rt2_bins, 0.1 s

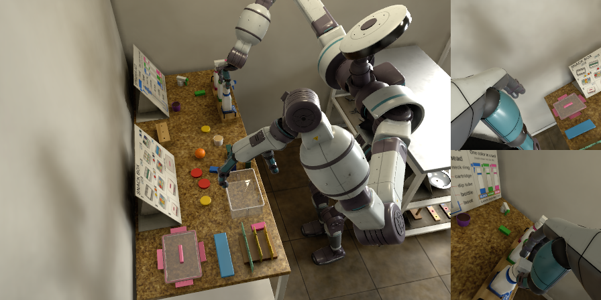R 532 -518 223, 0 0 -100, 14 -99 0, 31, tips 21 31 153, 34 83 155, 9 83 154. L 664 447 634, 0 0 -100, -100 0 0, 119, tips 21 14 152, 30 -130 154, 6 -130 154. Base. Camera 839 1047 1398, -12 -67 -73, -98 21 -3

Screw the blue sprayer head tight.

0 128 128 128 128 128 128 170 128 128 128 128 128 128 128 128 128 128 128 128 128 128 128 0 128 128 128 128 128 128 128 128 128 128 128 128
